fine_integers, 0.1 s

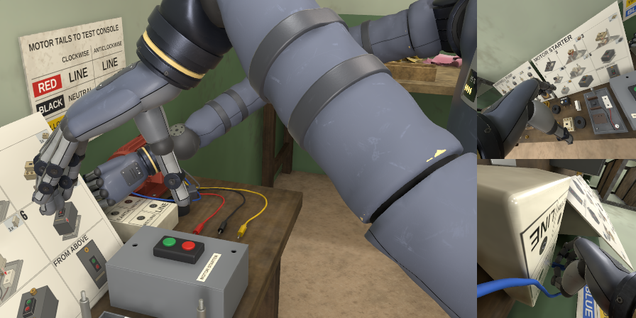R 773 -137 839, 87 -18 -46, 20 98 0, 0, tips 15 37 106, 19 58 108, 6 46 63, -10 44 56, -22 42 51. L 576 262 1068, 0 0 -100, -100 0 0, 96, tips 15 12 123, 21 -106 124, 4 -106 125, -13 -107 122, -28 -104 102. Base. Camera 452 658 1275, 3 -92 -39, -100 -3 1
77293,-13653,83867,2049,20392,-1231,4,1496,3656,10569,1914,5760,10824,626,4559,6269,-1019,4359,5558,-2224,4206,5081,57557,26150,106793,-22212,22207,-30,9600,1503,1197,12309,2111,-10564,12424,399,-10618,12530,-1256,-10692,12154,-2815,-10435,10223,0,0,0

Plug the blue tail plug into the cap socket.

77365,-13763,82511,2006,20441,-1275,0,2004,5297,9616,2207,4096,9737,628,4558,6278,-1035,4348,5582,-2164,4200,5052,57757,26060,106712,-22217,22214,2,9600,1502,1197,12309,2112,-10564,12424,399,-10618,12530,-1257,-10692,12154,-2816,-10435,10223,-1,0,0
